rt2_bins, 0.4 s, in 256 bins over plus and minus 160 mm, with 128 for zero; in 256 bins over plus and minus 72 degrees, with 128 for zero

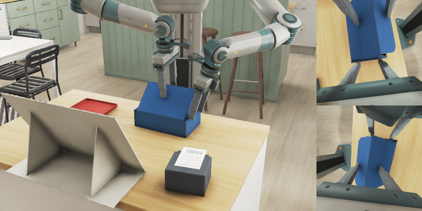R 512 3 145, -13 5 -99, 93 -34 -14, 77. L 583 118 83, -9 -25 -96, -94 35 0, 69. Base. Camera 1872 181 674, -90 -15 -40, -15 99 -2

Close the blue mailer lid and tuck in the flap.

0 131 127 120 121 108 129 139 128 128 128 128 128 128 113 128 128 128
